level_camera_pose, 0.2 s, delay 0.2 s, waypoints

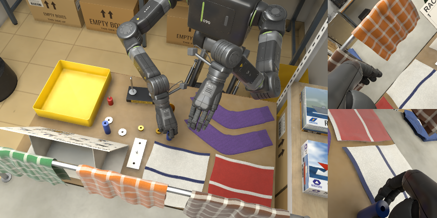R 36 1093 592, 0 100 0, 35 0 -94, 20, tips 15 29 124, 24 65 125, 6 64 125, -10 41 58, -21 41 52. L 127 832 520, 0 100 0, 50 0 87, 96, tips 15 12 123, 21 -106 124, 4 -106 125, -13 -107 122, -28 -104 102. Base. Camera 1173, 1 84 54, 100 -1 0
R509773398500600500535500406020t500500500i500500500m500500500r500500500l500500500 L532708380500600500550500587096t500500500i500500500m500500500r500500500l500500500 B500500500

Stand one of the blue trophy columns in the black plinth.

R509761398500600500534500406006t501512497i499493498m500494498r499501498l500501499
